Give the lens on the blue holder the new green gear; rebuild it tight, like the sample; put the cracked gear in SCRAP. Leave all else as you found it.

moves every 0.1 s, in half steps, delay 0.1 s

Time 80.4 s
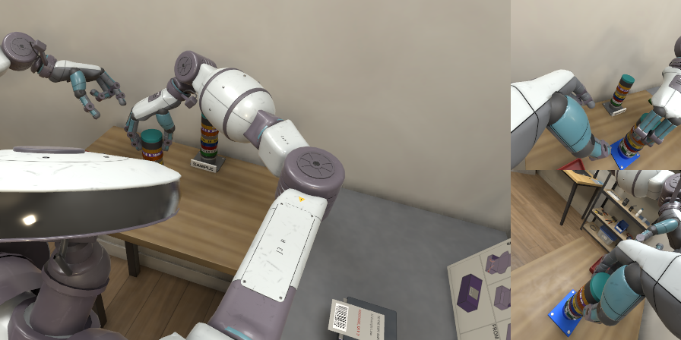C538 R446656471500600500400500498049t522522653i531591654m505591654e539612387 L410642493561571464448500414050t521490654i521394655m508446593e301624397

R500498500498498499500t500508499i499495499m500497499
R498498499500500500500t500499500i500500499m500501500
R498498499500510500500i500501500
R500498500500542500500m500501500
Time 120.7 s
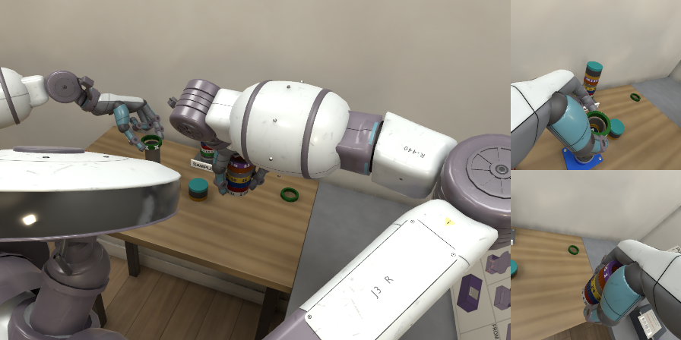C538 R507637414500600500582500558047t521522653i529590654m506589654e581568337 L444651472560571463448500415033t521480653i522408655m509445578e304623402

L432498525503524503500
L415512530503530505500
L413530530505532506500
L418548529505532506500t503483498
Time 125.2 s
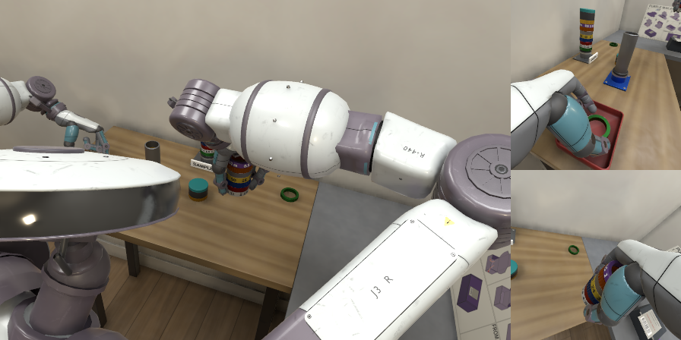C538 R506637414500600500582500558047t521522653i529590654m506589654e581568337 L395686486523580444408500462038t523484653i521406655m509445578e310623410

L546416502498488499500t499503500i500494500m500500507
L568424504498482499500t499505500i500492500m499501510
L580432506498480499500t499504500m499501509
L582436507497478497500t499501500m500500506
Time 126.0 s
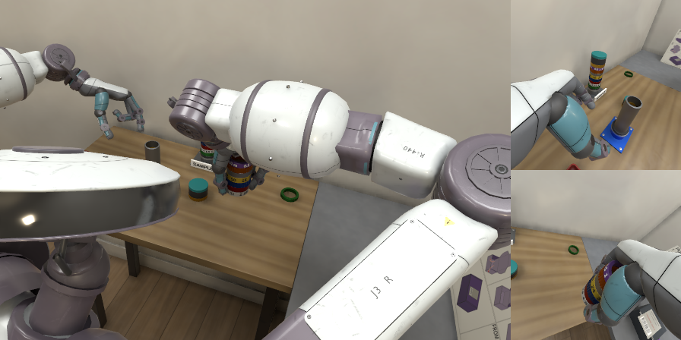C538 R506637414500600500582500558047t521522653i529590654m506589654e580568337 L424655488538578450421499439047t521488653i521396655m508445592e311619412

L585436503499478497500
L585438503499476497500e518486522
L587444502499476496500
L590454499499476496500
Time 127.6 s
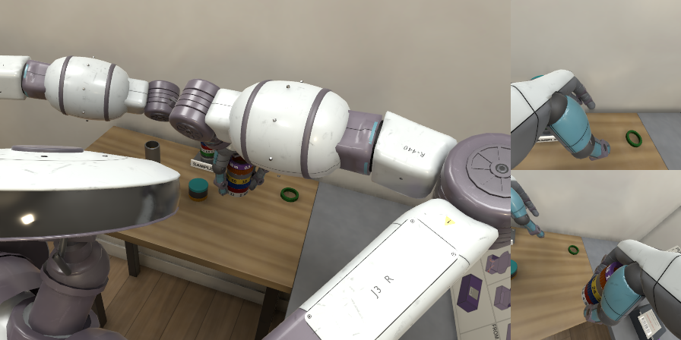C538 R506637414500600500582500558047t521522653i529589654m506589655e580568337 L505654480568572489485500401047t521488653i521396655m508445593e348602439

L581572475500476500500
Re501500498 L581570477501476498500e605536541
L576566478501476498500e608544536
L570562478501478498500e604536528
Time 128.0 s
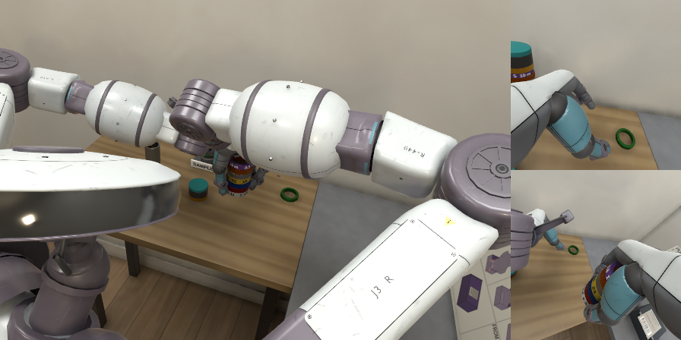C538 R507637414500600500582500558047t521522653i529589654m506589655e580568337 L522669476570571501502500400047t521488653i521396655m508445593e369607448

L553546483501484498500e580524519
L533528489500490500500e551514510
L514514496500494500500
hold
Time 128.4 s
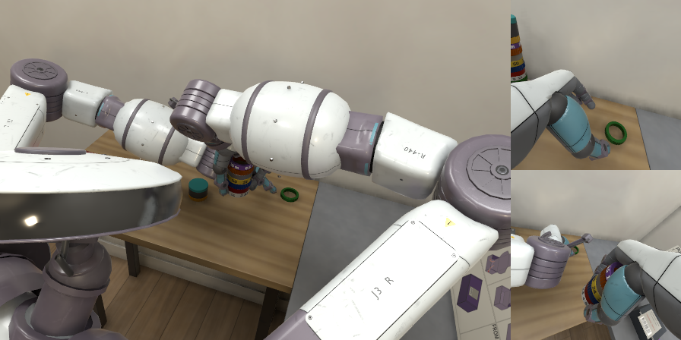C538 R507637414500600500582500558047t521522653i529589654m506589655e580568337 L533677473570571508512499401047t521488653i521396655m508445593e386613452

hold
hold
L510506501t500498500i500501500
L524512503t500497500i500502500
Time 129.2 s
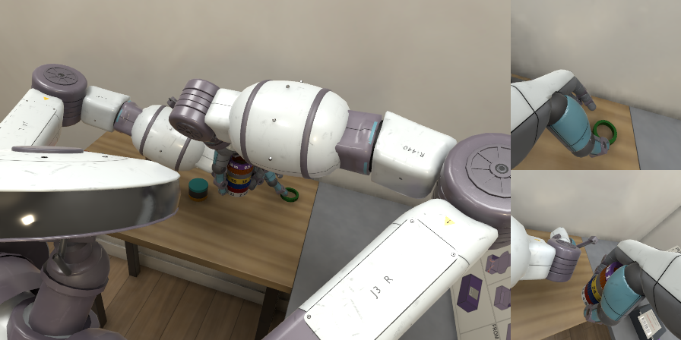C538 R506637414500600500582500558047t521522653i529589654m506589655e580568337 L544683475570571508513499401041t522484653i522399655m508446592e397616453

L532536506
L514534502t500499500i500501500
Rt503518497 L504524501t500495500i501504500
L500514500i501505500
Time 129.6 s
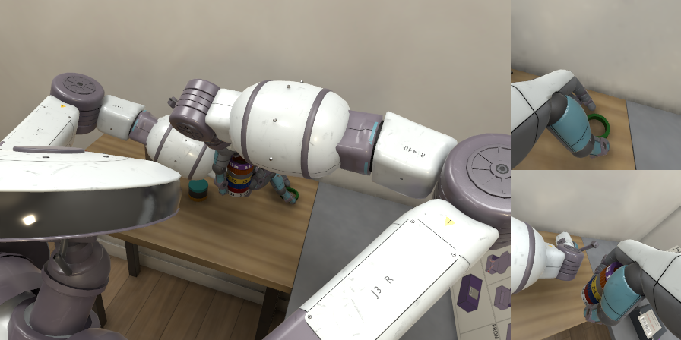C538 R506637414500600500582500558047t521522653i529589654m506589655e580568337 L550691476570571509513499401041t522484653i521400655m508446593e405620454

L501508498t500495500i500505500
Lt500496500i500505500
Li499505500
L500506500499502502500t499501500i499500500
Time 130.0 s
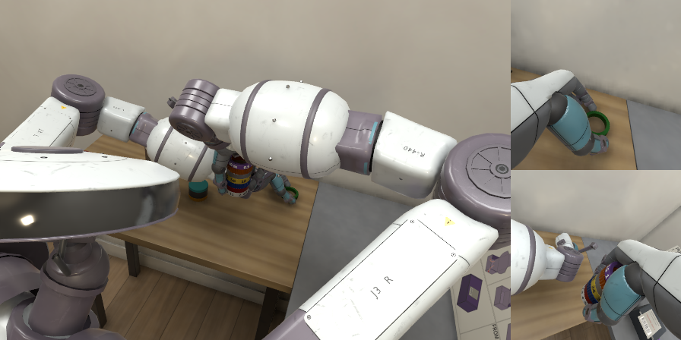C538 R506637414500600500582500558047t523522653i529589654m506588655e580568337 L550691476571570509513500401035t522480653i522403655m508446593e406621454

Lt500495499i500506499m500500499
Rt500518497 Lt500489498i501512498m500501496
L501504498t500483497i502517497
L501492498t500485498m500500496
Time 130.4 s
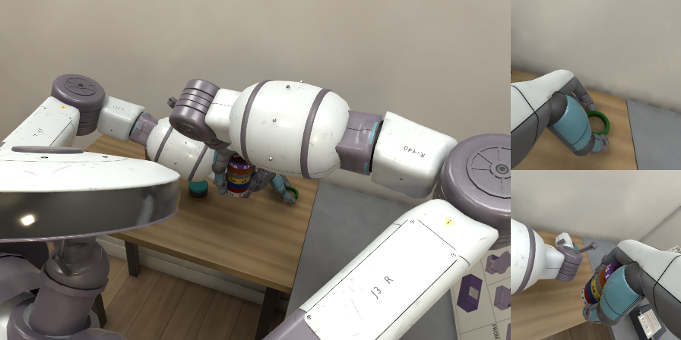C538 R506637414500600500582500558047t523522653i529589654m506588655e580568337 L550691476570571509512500401032t522478653i522405655m508446590e406621454

L496478499t500484498i502517498m500500496
L485458500m500500496
L473444498i501516498m500500496
L455430496500502500500
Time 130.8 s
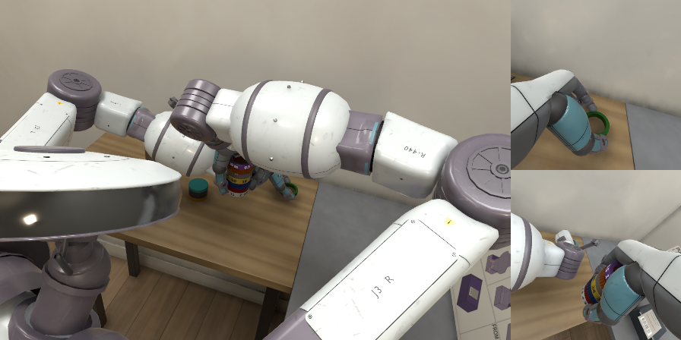C538 R507637414500600500582500558047t522522653i529589654m506588655e580568337 L548685476570571509512500401031t521478653i522406655m508446585e404618454

L438420497500504500500t502483497m500500496e425464493
L430416497500504500500e411462489
L430418497498504499500m500500497
L432414498498504499500m500499498
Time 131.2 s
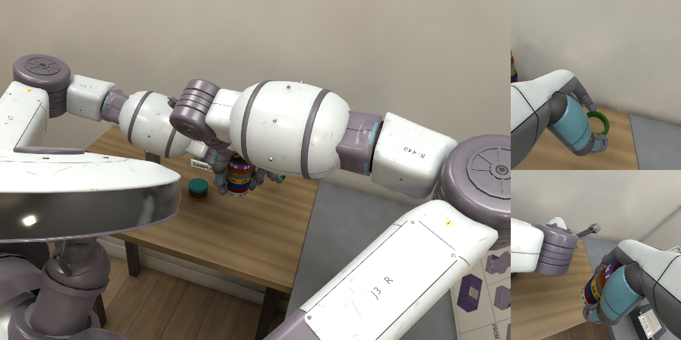C538 R506636414500600500582500558047t522522653i529589654m506588655e581568337 L534668475570571508510500401031t521478653i521406655m508446581e389610452

L428420496500504500500
L420430496500504500500m500498499
L409444495500504500500
Rt499518497m500493498 L401464496500504500500e389504461
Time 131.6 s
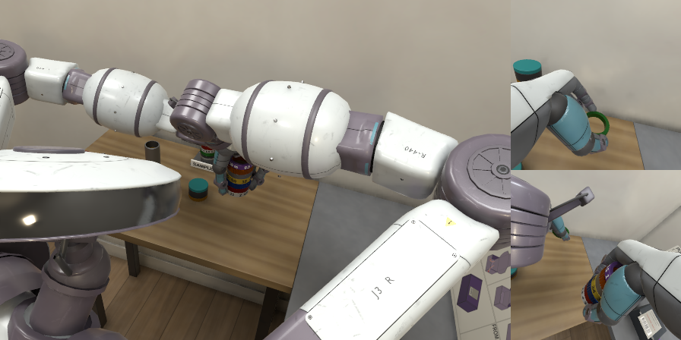C538 R507637414500600500582500558047t522522653i529589654m506588655e581568337 L518652474571570506508500400032t521478653i521406655m508444579e370602447

L395480494500504500500e388516455
L393492494498504499500e388522448
L393496494498504499500e388530442
L393500494
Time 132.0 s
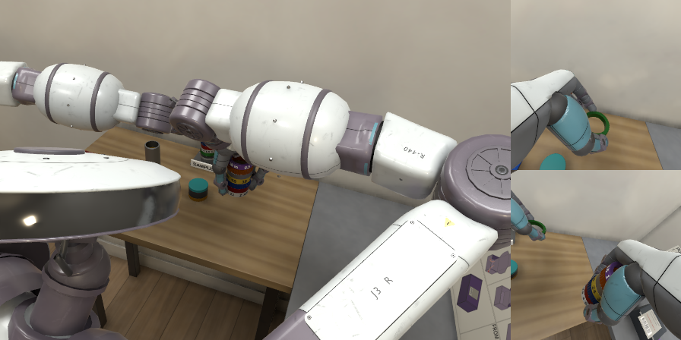C538 R506636414500600500582500558047t521522653i529589654m506588655e581568337 L495648473571570504505500400032t521478653i521406655m508444579e346604438

L393504494500504500500
L395500494
L393500494
L393500494500502500500
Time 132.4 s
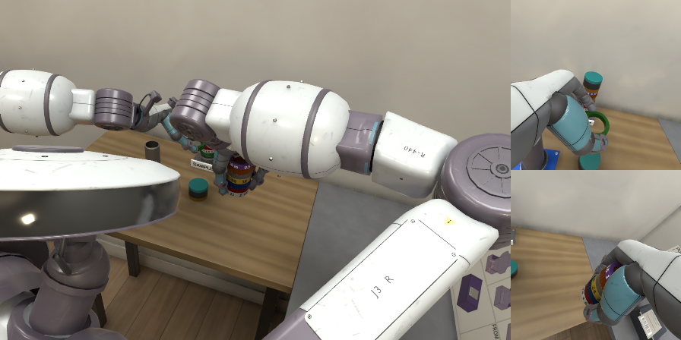C538 R506637414500600500582500558047t521522653i529589654m506588655e581568337 L472649472571570502503500400032t521478653i521406655m508444579e323612423

L395500494500504500500
L409500495
L430504497
L453506498
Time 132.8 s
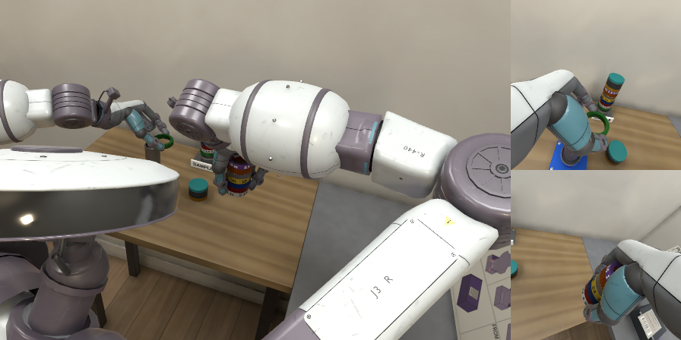C538 R506637414500600500582500558047t521522653i529589654m506588655e581568337 L450649470571570502502500400032t521478653i521406655m508444579e305623404

L469508499
L485504500
hold
L500500500
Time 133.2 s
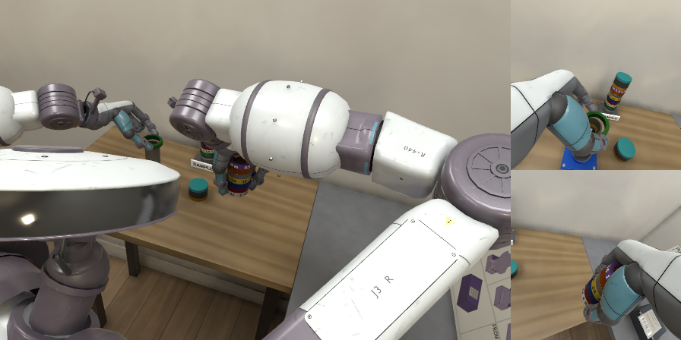C538 R506637414500600500582500558047t521522653i529589654m506588655e581568337 L445650470571570501501500400032t521478653i521406655m508444579e301627397

hold
L499500502497502501500
L498500506496502501500
L499500510493500502500
L500500508
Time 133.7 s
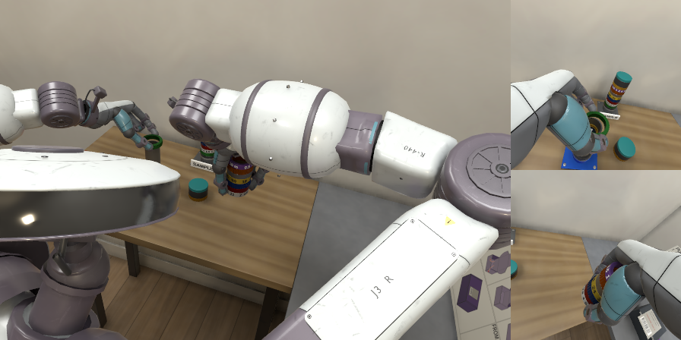C538 R506637414500600500582500558047t521522653i529589654m506588655e580568337 L444650471571571499501498400032t521478653i521406655m508444579e301627397

L501498504497500501500
hold
hold
hold
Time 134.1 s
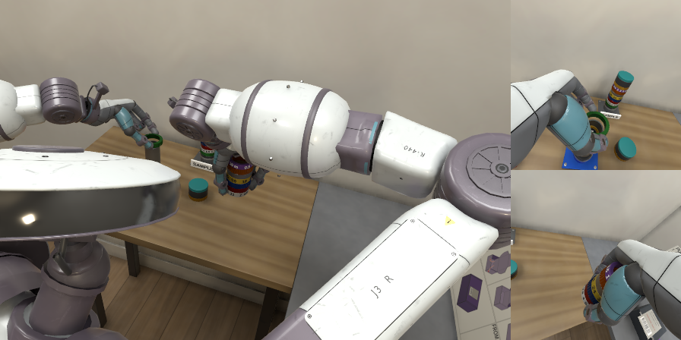C538 R506637414500600500582500558047t521522653i529589654m506588655e580568337 L444650472570572498501496400032t521478653i521406655m508444579e302626398

L499502497
L499506497
L500508500
L500508500
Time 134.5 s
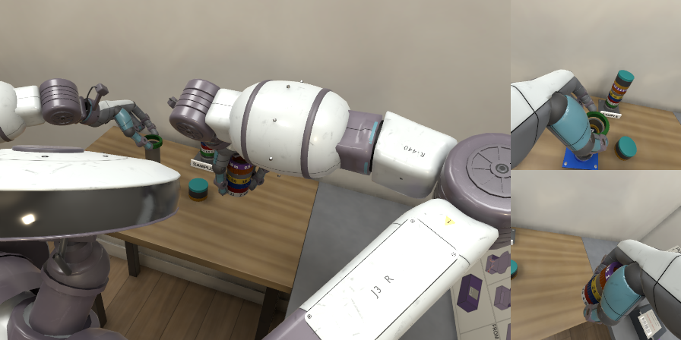C538 R506637414500600500582500558047t521522653i529589654m506588655e580568337 L444651472570572498501496400032t521478653i521406655m508444579e301626398

L500508500
L500508500
L500508500
L500510500
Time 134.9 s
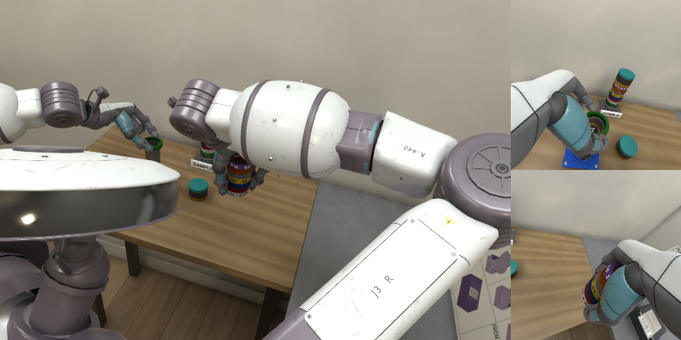C538 R506637414500600500582500558047t521522653i529589654m506588655e580568337 L444653472570572498501496400032t521478653i521406655m508444579e301626398

hold
Lt500484497
hold
hold
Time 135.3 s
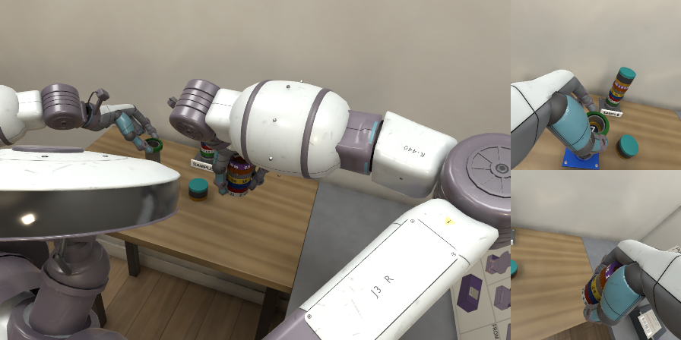C538 R506637414500600500582500558047t521522653i529589654m506588655e580568337 L444654472570572498501496400032t521478653i521406655m508444579e301626398

L500512500
L500528500
L498544499
L499554497
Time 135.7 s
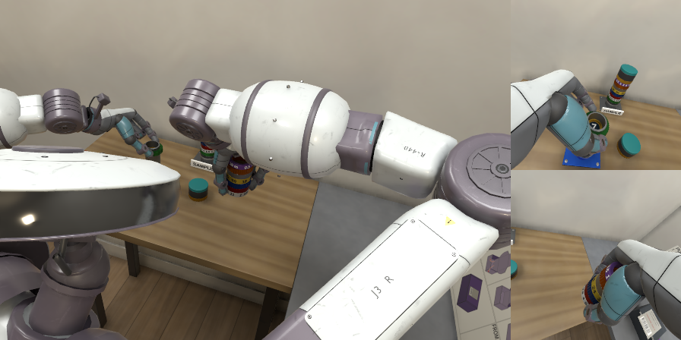C538 R506637414500600500582500558047t521522653i529589654m506588655e580568337 L444658472570572498501496400032t520478653i521406655m508444579e301627398

L499562497
L500562500t502484497
L499564497
L501564496
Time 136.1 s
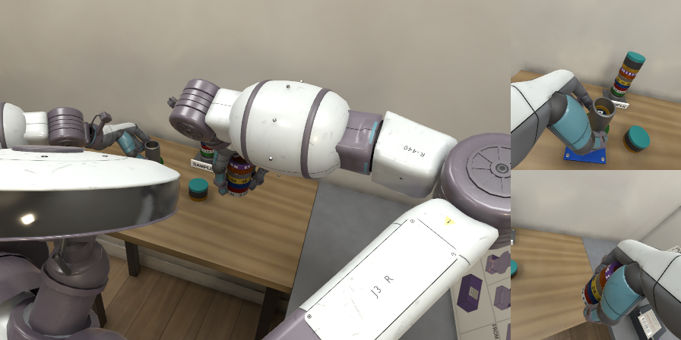C538 R506637414500600500582500558047t521522653i529589654m506588655e580568337 L444670472570571498501496400026t523471652i522407655m508444579e301628397

L501552496
L501536498
L501524498t498491499
L501520496
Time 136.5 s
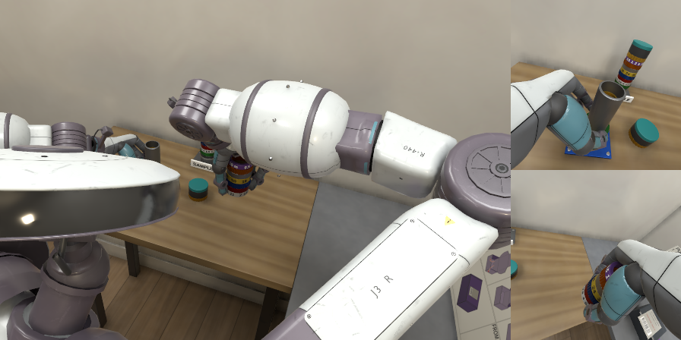C538 R506637414500600500582500558047t521522653i529589654m506588655e580568337 L444678472570571498501497400025t525471652i522407655m508444579e301628398

hold
hold
hold
L500500500500500500500
hold
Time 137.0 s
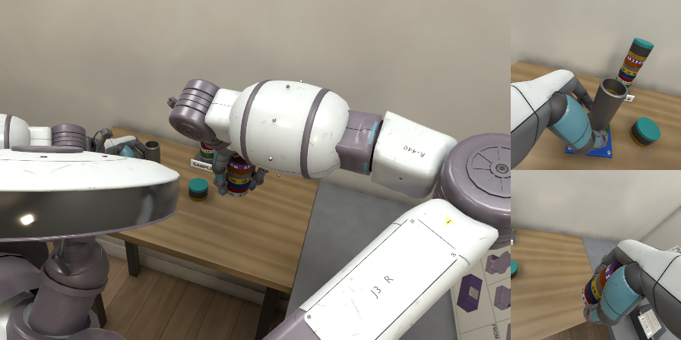C538 R506637414500600500582500558047t521522653i529589654m506588655e580568337 L444679472570571498501496400025t524471652i522406655m508444579e301628398

Lt499491498
hold
L500500500
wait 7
Rt501518497i499490498m501492497
R497500501 L501502498t500494499i501508499
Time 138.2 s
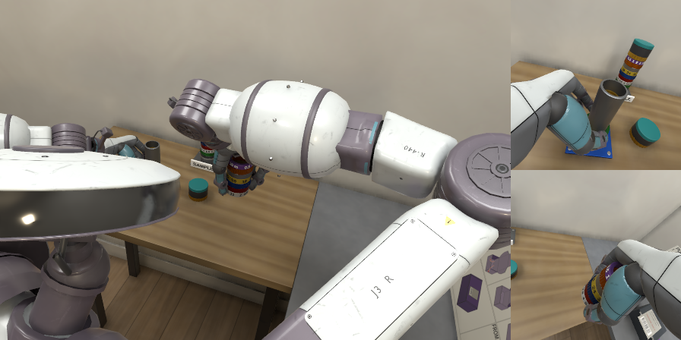C538 R506637414500600500582500558047t521522653i529589654m506588655e580568337 L444679472570571498501496400026t524472652i522407655m508444579e301628398

R494500506500496500500 L503510497t500499500i500501500
R485502514498490499500 L503512497t500501500i500499500
R476504524498486499500 L503512497497500501500
R467506534500480500500 L498504499t498502500i500501500
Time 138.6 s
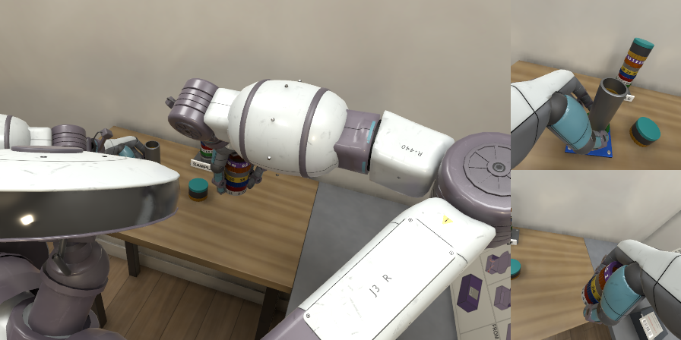C538 R505637416500600500580500560047t522522653i529589654m506588655e580568339 L444680472570571498501497400027t525472652i521405655m508444579e301628398

R458508541500474500500e483506528 L487492500t497502500i500501500
R451508543500470500500e480508531 L470474501t497505500i500498500
R448506545500470500500e479510533 L451450502t496512501i500493500m500501506
R448506547502470501500e479512533 L439436502t498511501m500502509
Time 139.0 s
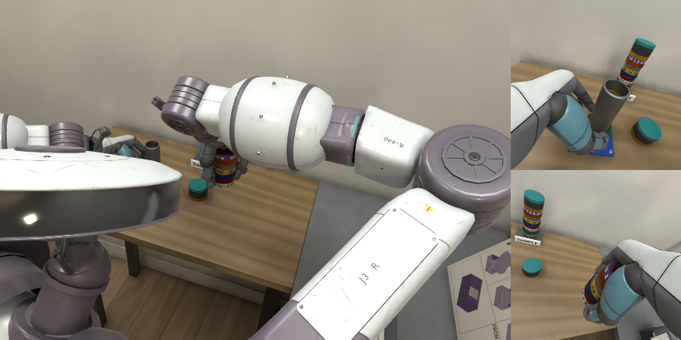C538 R496639424501600499567501574047t522522653i529589654m506588655e576570345 L441678472570572497501495400030t524475652i521404655m508444579e300630395

R448508547502468501500 L434430503i500497500m500502509
R450508547502468501500 L432430504m500500507
R450508547499470502500 L432430504503500499500m500500505
R450508547499470502500e477518533 L432432504
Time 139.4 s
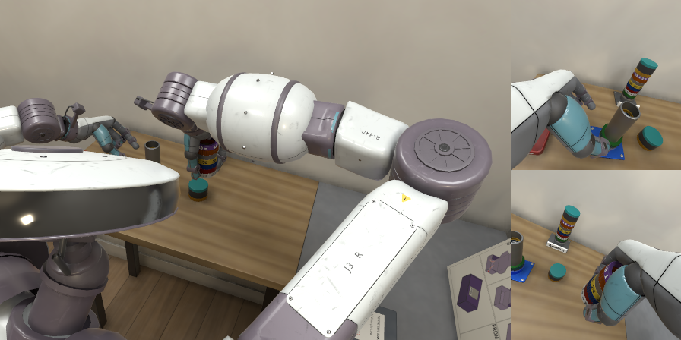C538 R485641434501600499549500587047t522522653i529589654m506588655e571573353 L427663472570572497501495400043t522485653i521398655m508446590e293636382

R450508547502470501500e478514529 L432430502500500500500
R450508545502470501500e478516529 L434432503
R450508545502470501500e478522531 L436432503
R452508548502470501500e478520529 L444442504
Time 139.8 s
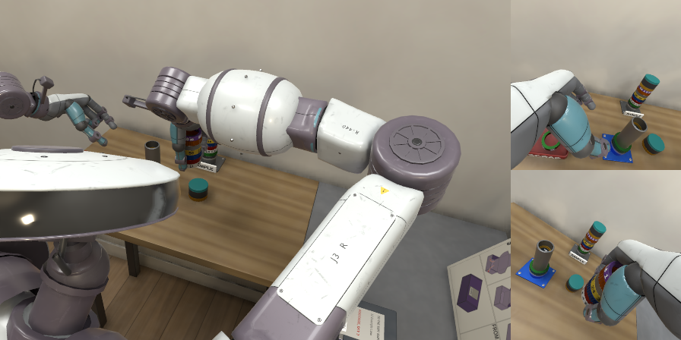C538 R474643444502600498528501596047t522522653i529589654m506588655e565577361 L412648473570571498501496400043t522486653i521398655m508446592e291641372

R450508547500468500500 L461460503
R450508547500468500500 L479478502
R450508547502470501500 L492492500
R450508547501470503500e472526531
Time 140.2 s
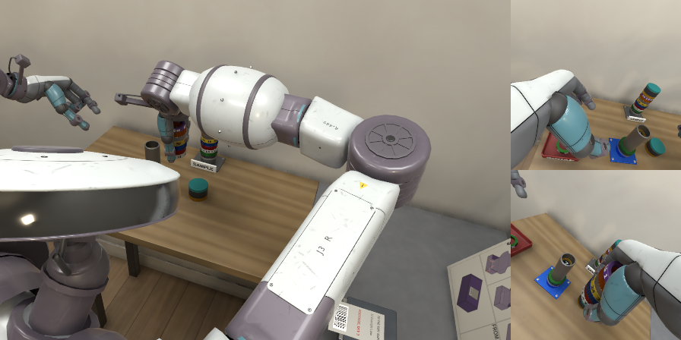C538 R464645455503600499505501600047t522522653i529589654m506588655e559582368 L403639473570571498501496400043t522486653i521398655m508446592e290643370

R450506547501470503500e468520530 L500500500
R453508544502472501500
R459508538502476501500
R467508532502484501500
